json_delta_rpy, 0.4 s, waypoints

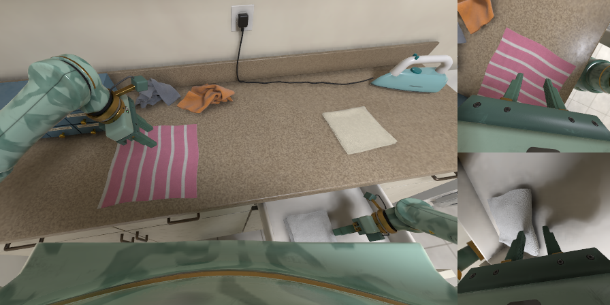R 206 -391 772, -9 58 -81, 12 -80 -59, 36. L 405 215 1066, 19 -26 -95, -93 -36 -9, 43. Base. Head 0 58. Camera 105 0 1461, 53 0 -85, 0 -100 0

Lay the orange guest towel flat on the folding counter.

{"right": {"position": {"x": 7.4, "y": -3.5, "z": 101.2}, "rotation": {"roll": -13.0, "pitch": -2.7, "yaw": 0.3}, "grip": 0.35}, "left": {"position": {"x": 0.1, "y": 0.3, "z": 0.0}}, "base": {"forward": 0.0, "left": 0.1, "turn_left": 0.0}}
